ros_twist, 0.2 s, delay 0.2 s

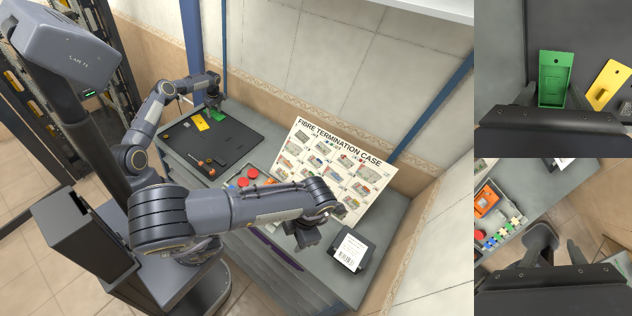R 242 -399 253, 0 0 -100, -50 -86 0, 56. L 650 398 22, -1 0 -100, -100 -3 1, 70. Base. Camera -68 -456 902, 48 44 -76, 69 -72 2

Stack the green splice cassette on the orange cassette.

right_twist: {linear: {x: 0.000, y: 0.000, z: 0.000}, angular: {x: 0.00, y: 0.00, z: 0.00}}
right_gripper: {position: 0.056}
left_twist: {linear: {x: 0.000, y: 0.002, z: -0.002}, angular: {x: 0.00, y: 0.00, z: 0.00}}
left_gripper: {position: 0.053}
cmd_vel: {linear: {x: 0.000, y: 0.000}, angular: {z: 0.00}}
